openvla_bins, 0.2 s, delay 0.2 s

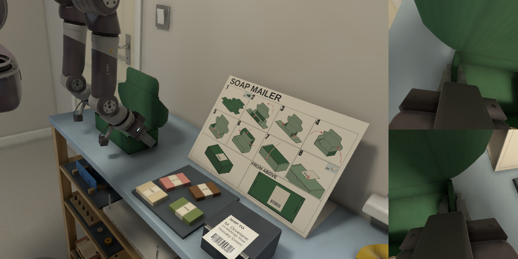R -155 39 924, 43 50 75, 69 35 -63, 19. L -303 -46 1062, 41 50 77, 68 40 -62, 13. Base. Camera 479, 11 -89 -43

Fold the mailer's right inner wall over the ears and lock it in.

121 106 104 128 128 128 70 128 126 127 128 128 128 71 128 128 128
